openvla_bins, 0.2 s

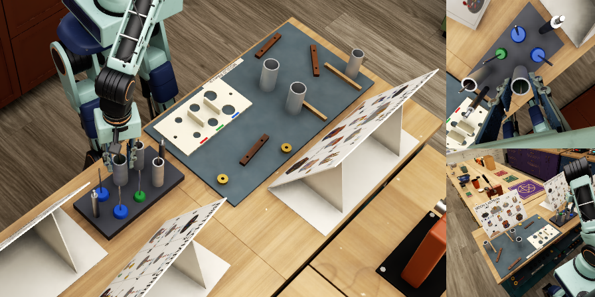R -248 31 1728, -9 58 81, -96 18 -23, 36. Base. Camera 1539, 9 -58 -81

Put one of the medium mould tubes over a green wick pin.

128 128 128 128 128 128 84 128 128 128
